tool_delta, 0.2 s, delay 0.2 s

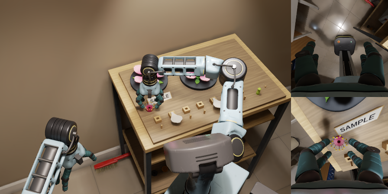R 5 1068 871, 0 100 0, 100 0 -2, 43, tips 19 -30 131, 19 29 130, -19 30 131, -19 -30 131. L -239 944 492, 0 100 0, 61 0 79, 112, tips 19 66 131, 19 -66 131, -19 -66 131, -19 66 131. Base. Camera 1132, -1 76 65, 100 1 0

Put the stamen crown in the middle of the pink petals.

R504498526t500500500i500500500m500499500r500501500 L500500500t500500500r500500500 B500500500
